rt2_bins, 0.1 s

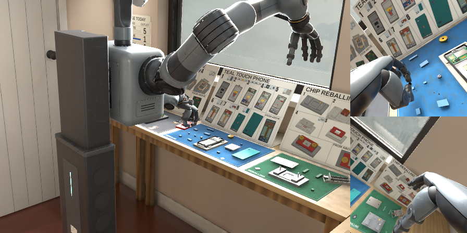R 466 -421 437, 1 0 -100, 100 0 1, 96, tips 17 -13 122, 29 106 123, 6 107 125, -18 107 121. L 485 107 41, -1 0 -100, -98 -19 1, 0, tips 17 -35 107, 25 -55 109, 6 -44 68, -13 -41 61. Base. Camera -721 -1128 667, 63 70 -32, 75 -66 3

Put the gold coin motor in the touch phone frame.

0 128 128 128 128 128 128 0 128 128 128 128 128 128 128 128 128 128 128 128 123 110 128 128 132 127 255 128 128 128 128 128 128 128 128 128 128 128 128 128 128 128
